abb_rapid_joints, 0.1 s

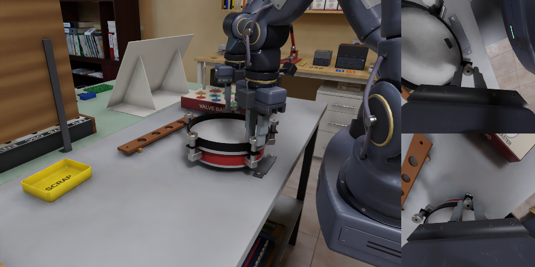R joints 3 39 28 101 -43 59 -83, 457 -106 106, 0 0 -100, -76 -65 0, 23. L joints -61 29 -39 126 -1 39 84, 320 84 107, 0 0 -100, -86 51 0, 24. Torso joints 497. Base. Camera 142 644 369, 45 -80 -40, -87 -50 1
T_ROB_R: MoveAbsJ [3.5,39.3,27.6,100.9,-43.2,59.3,-82.6], vmax, fine, tool0;
T_ROB_R: g_MoveTo 23.1;
T_ROB_L: MoveAbsJ [-60.9,29.3,-38.8,126.2,-0.5,38.7,84.5], vmax, fine, tool0;
T_ROB_L: g_MoveTo 24.5;
Set_torso [497.2];
Set_base [0.0,0.0,0.0];

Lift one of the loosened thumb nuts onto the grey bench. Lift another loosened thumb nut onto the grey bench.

T_ROB_R: MoveAbsJ [7.5,40.8,33.4,100.8,-46.9,61.6,-110.0], vmax, fine, tool0;
T_ROB_R: g_MoveTo 14.1;
T_ROB_L: MoveAbsJ [-67.1,32.2,-46.7,126.2,7.1,39.1,107.2], vmax, fine, tool0;
T_ROB_L: g_MoveTo 14.5;
